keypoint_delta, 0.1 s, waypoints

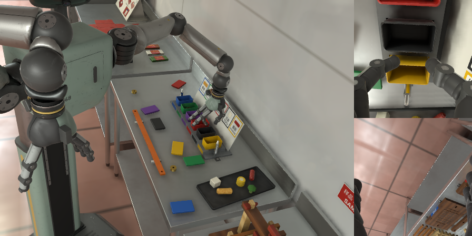R -200 552 553, 0 100 0, 63 0 77, 126, tips 0 -75 145, 23 74 147, 0 74 147, -23 74 147. L 274 982 1364, -3 100 -1, 95 3 31, 31, tips 0 25 145, 23 -103 129, 0 -24 147, -23 -102 129. Base. Camera 1101, 6 58 81, 99 -11 0

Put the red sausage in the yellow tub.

R500500499500501501500500501 L568490409511499491497501513t500500500i500500500m500500499r500500500 B500500500
